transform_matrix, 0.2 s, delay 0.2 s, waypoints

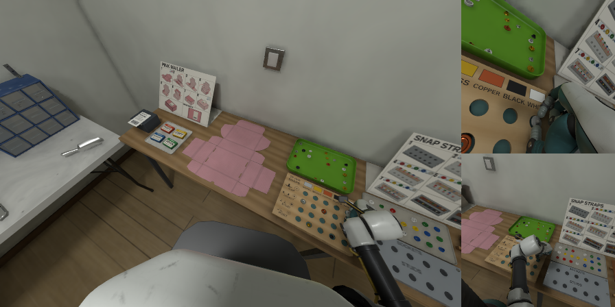R 347 -438 820, 0 1 -100, 83 -56 0, 6, tips 18 31 107, 18 61 108, 6 44 65, -10 42 58, -21 41 52. Base. Camera 67 10 1498, 58 13 -80, 20 -98 -1
matrix: 0.558 0.830 0.002 0.347 0.830 -0.558 0.005 -0.438 0.006 -0.001 -1.000 0.820; gripper: 0.006; thumb: 0.018 0.031 0.107; index: 0.018 0.061 0.108; middle: 0.006 0.044 0.065; ring: -0.010 0.042 0.058; little: -0.021 0.041 0.052
base: 0.000 0.000 0.000

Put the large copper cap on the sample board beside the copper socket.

matrix: 0.557 0.831 0.002 0.378 0.831 -0.557 0.007 -0.435 0.007 -0.002 -1.000 0.838; gripper: 0.014; thumb: 0.018 0.028 0.107; index: 0.018 0.066 0.108; middle: 0.006 0.043 0.070; ring: -0.010 0.042 0.061; little: -0.021 0.041 0.055
